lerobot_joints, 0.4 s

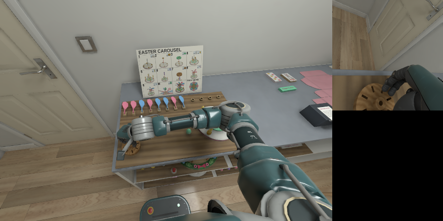R joints 63 24 -91 118 37 -64 46, 395 123 61, 0 0 -100, 61 80 0, 36, tips 15 21 124, 24 72 125, 7 72 125, -10 41 66, -21 39 60. Torso joints 754. Base. Camera 128 -14 618, 61 -9 -79, -15 -99 0
{"j1.pos": 63.0, "j2.pos": 24.3, "j3.pos": -90.5, "j4.pos": 118.1, "j5.pos": 36.9, "j6.pos": -64.4, "j7.pos": 46.5, "grip.pos": 38, "thumb_x.pos": 15.4, "thumb_y.pos": 20.9, "thumb_z.pos": 124.4, "index_x.pos": 24.1, "index_y.pos": 72.2, "index_z.pos": 125.3, "middle_x.pos": 6.6, "middle_y.pos": 72.2, "middle_z.pos": 125.0, "ring_x.pos": -9.8, "ring_y.pos": 40.5, "ring_z.pos": 65.8, "little_x.pos": -21.5, "little_y.pos": 38.7, "little_z.pos": 59.6, "t1.pos": 753.5, "forward.pos": 0.0, "left.pos": 0.0, "turn_left.pos": 0.0}

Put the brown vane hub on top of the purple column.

{"j1.pos": 60.9, "j2.pos": 24.2, "j3.pos": -91.5, "j4.pos": 116.2, "j5.pos": 34.5, "j6.pos": -62.6, "j7.pos": 46.2, "grip.pos": 38, "thumb_x.pos": 15.5, "thumb_y.pos": 20.6, "thumb_z.pos": 124.4, "index_x.pos": 24.1, "index_y.pos": 72.2, "index_z.pos": 125.3, "middle_x.pos": 6.6, "middle_y.pos": 72.2, "middle_z.pos": 124.9, "ring_x.pos": -9.8, "ring_y.pos": 40.6, "ring_z.pos": 65.2, "little_x.pos": -21.3, "little_y.pos": 38.7, "little_z.pos": 59.6, "t1.pos": 753.6, "forward.pos": -0.1, "left.pos": 0.0, "turn_left.pos": 0.0}
